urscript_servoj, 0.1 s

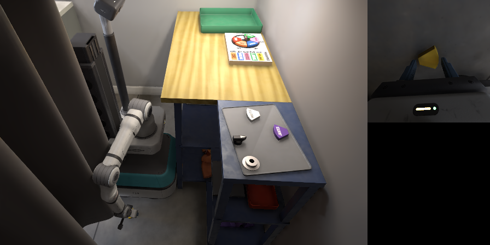R joints 102 93 91 -5 16 0, -17 -327 28, 5 33 -94, -99 14 -1, 60. Torso joints 96. Base. Camera 365 -912 1517, -5 70 -72, 100 6 0
servoj([1.7889, 1.6173, 1.5910, -0.0809, 0.2783, 0.0001])
rq_move(115)
set_torso([0.096])
set_base([0.000, 0.000, 0.0000])

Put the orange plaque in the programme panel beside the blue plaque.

servoj([1.7885, 1.6376, 1.5682, -0.0825, 0.2799, 0.0015])
